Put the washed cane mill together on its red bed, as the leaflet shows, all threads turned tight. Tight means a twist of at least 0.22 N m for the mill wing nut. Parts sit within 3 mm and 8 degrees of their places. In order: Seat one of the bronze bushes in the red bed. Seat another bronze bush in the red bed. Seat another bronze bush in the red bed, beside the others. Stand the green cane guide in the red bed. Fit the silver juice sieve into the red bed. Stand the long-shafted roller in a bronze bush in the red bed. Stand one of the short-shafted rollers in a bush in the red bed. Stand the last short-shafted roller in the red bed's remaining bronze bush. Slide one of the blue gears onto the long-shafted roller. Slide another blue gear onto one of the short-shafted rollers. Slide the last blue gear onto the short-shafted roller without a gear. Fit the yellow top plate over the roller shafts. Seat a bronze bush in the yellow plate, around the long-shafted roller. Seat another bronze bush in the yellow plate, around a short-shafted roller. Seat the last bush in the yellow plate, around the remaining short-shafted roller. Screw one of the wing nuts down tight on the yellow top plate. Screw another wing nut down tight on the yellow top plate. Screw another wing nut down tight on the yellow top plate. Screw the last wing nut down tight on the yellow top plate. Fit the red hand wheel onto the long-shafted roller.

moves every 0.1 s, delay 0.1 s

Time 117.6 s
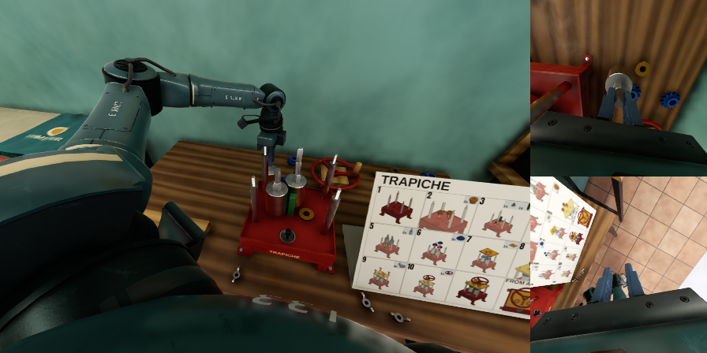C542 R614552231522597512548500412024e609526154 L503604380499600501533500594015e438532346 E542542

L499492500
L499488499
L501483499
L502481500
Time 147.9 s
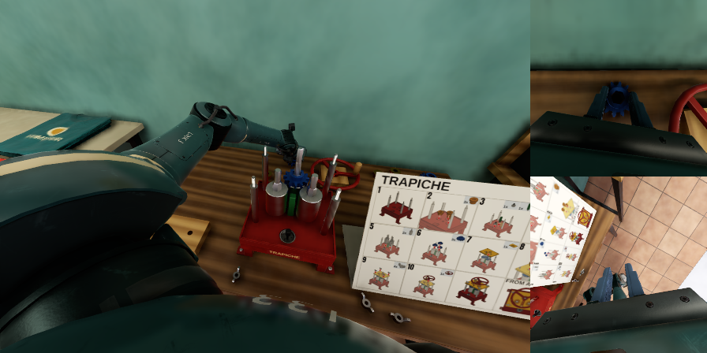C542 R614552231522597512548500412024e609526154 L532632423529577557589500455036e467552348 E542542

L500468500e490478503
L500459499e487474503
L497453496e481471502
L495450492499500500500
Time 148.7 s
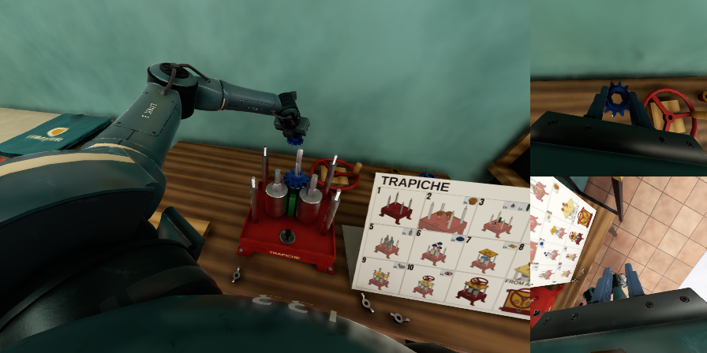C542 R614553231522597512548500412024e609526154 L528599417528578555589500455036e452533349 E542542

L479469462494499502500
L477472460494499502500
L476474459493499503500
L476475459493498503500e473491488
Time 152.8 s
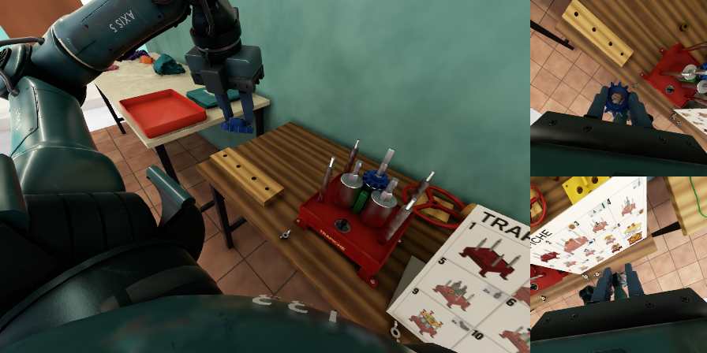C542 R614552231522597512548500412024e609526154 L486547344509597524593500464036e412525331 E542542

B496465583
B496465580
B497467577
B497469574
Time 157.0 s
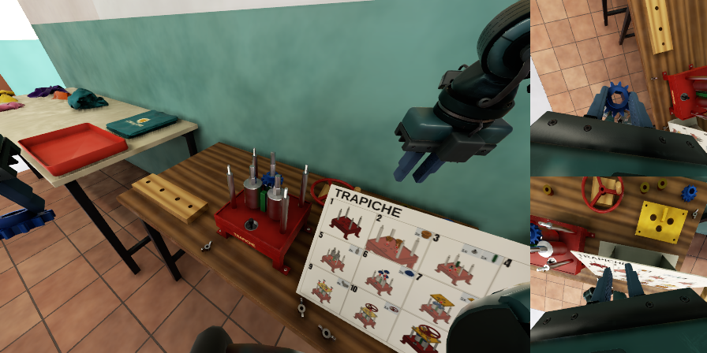C536 R565554324503597526599500488024e625528275 L415552299485594530587498549036e370515232 E487536

L540505535506505502500
L539504536506505501500e525482539
L539504536506504501500e528484538
L540504535505504502500e530487538
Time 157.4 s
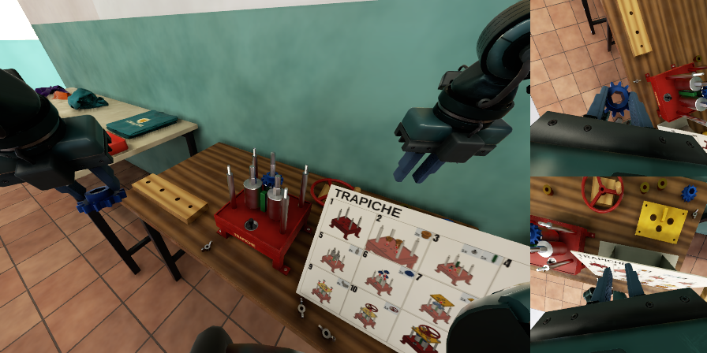C536 R565554324503597525599500488024e625528275 L432554314485591538591497542036e380506249 E487536

L540505535505505502500e532490537
L540504536506505502500e533493535
L539504535506505502500e534496532
L539504535506504502500e536498530
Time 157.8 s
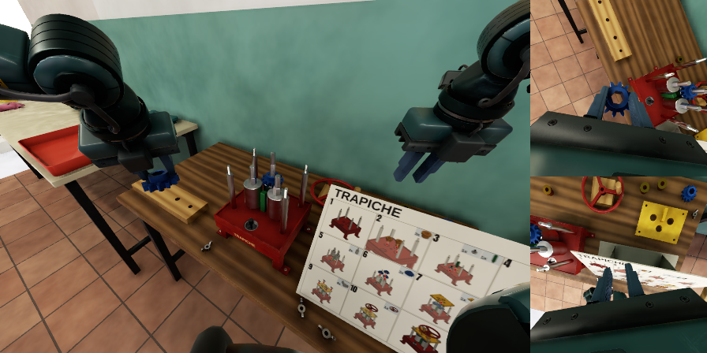C536 R565554324503597526599500488024e625528275 L449556330485588545593498536036e394501265 E487536

L539504536506504502500e538500529
L539504536506504503500
L539504536506505503500
L539504536506505503500
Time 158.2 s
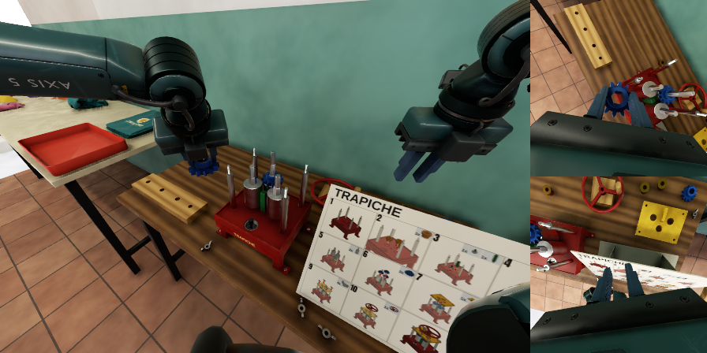C536 R565554324503597526599500488024e625528275 L466558345485583553595498530036e410501278 E487536

L537504534505504502500
L534504531505503502500
L527503526505503502500
L521505520504502502500
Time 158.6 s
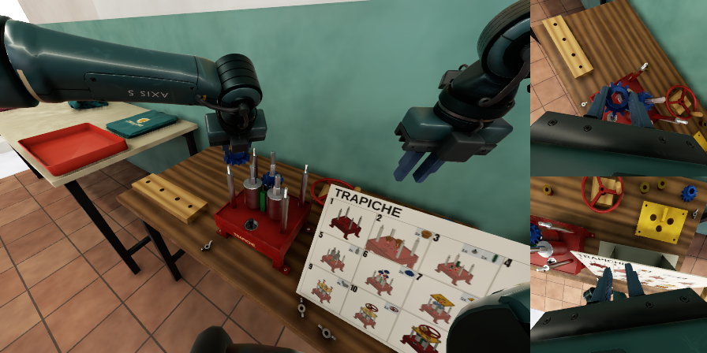C536 R565554324503597526599500488024e625528275 L483560359485579560597500524036e427505287 E487536

L512510512
L506515506501501501500
L501512503
L500508501
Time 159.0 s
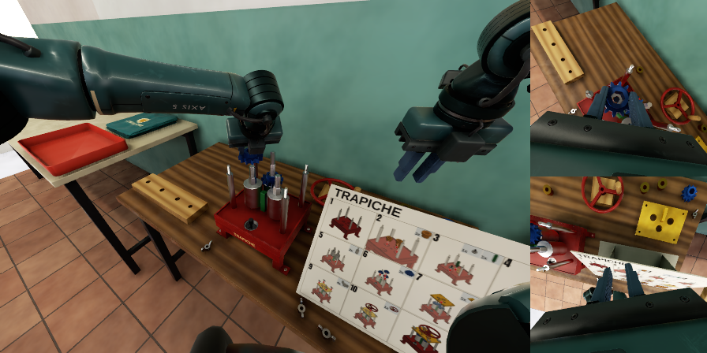C536 R565554324503597525599500488024e624528275 L489564365485576563598501522036e435509290 E487536

L500504500
L500502500
hold
hold
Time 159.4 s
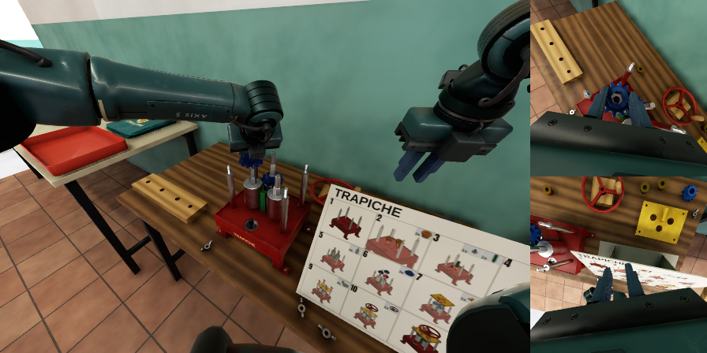C536 R565554324503597525599500488024e625528275 L489567365485576563598501522036e435510291 E487536

hold
L500507500500499499500
L501515501501499498500
L501522501
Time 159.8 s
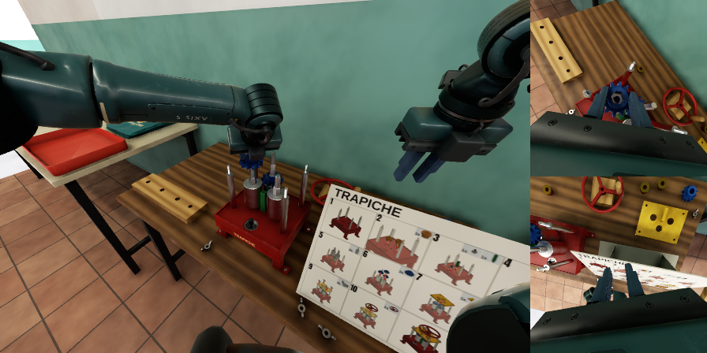C536 R565554324503597525599500488024e625528275 L489569365485576563597500523036e435510291 E487536

L501524500500500499500
L500520500
L500515500
L500511500
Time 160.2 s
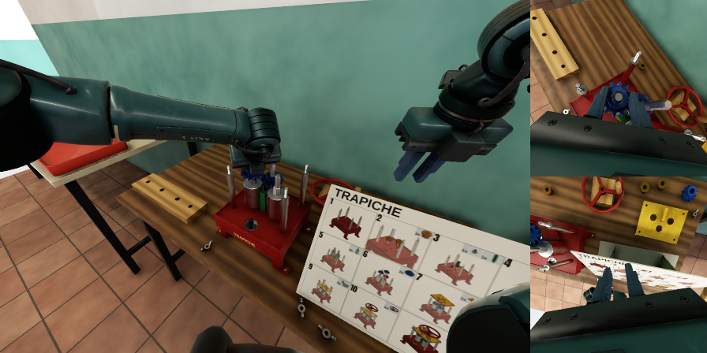C536 R565554324503597525599500488024e625528275 L489578365486576563597499523036e435514293 E487536

L500508500
L500504500
hold
hold
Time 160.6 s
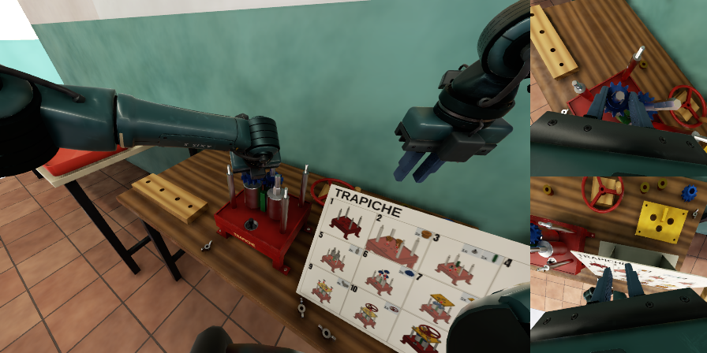C536 R565554324503597525599500488024e625528275 L489581365486576563597499523036e435516294 E487536

L500502500
L500505500
L500506500
L500505500
hold
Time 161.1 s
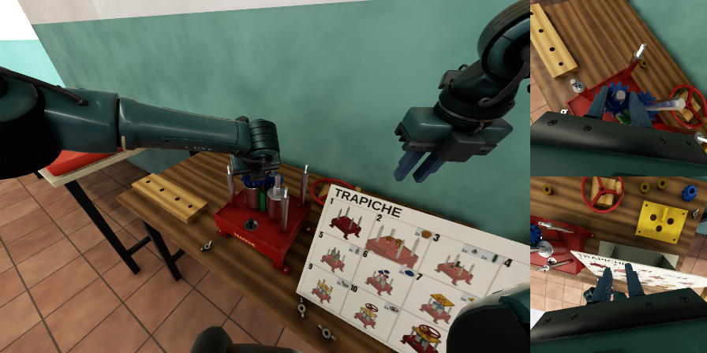C536 R565554324503597525599500488024e625528275 L489582365486576563597499523036e435517294 E487536

hold
L500501500
L500498500
L500497500
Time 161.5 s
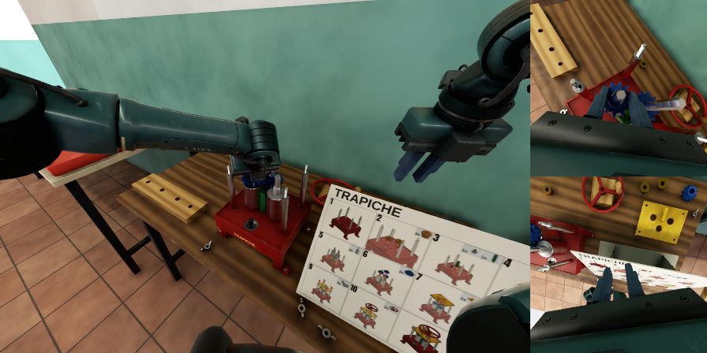C536 R565554324503597526599500488024e625528275 L489582365486576564597499523036e435517294 E487536

L500497500
L500498500
L500498500
hold
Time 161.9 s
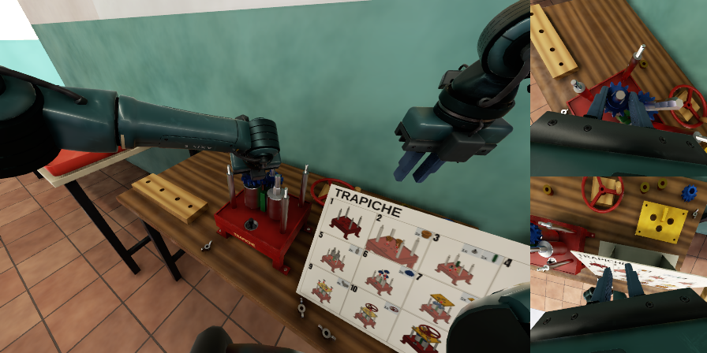C536 R565554324503597525599500488024e625528275 L489581365486576563597499523036e435516294 E487536

hold
hold
L499501500
L499502500500500501500
L500504500
